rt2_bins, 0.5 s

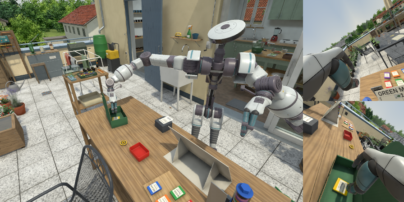R 242 -850 134, 2 0 -100, 87 49 1, 66, tips 21 15 153, 30 101 155, 6 100 155. L 706 106 467, 38 -14 -91, -85 33 -40, 23, tips 21 -28 153, 23 -88 154, 9 -54 93. Base. Camera 1346 -105 934, -83 -28 -49, -31 95 -2

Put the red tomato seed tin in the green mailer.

0 189 189 146 127 129 135 113 128 128 128 128 128 128 128 128 128 128 128 128 128 128 128 206 128 128 128 128 128 128 128 128 128 128 128 128
